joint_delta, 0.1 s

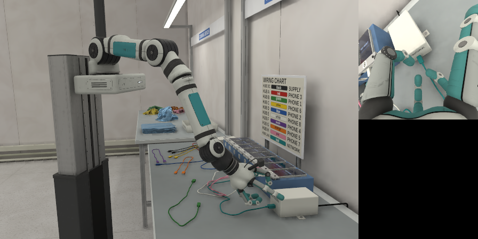R joints 26 88 64 103 33 38, 754 -181 922, 68 27 -68, -63 -26 -73, 34, tips 0 -25 133, 113 -37 129, 15 20 133, -14 20 132, -113 -36 129. Torso joints 994. Base. Camera 758 -1249 1366, -27 95 -16, 96 27 -3

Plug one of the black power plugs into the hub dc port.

R500481520502500497498t500502500i500500499m499499500r501499500l500500500 B500500500
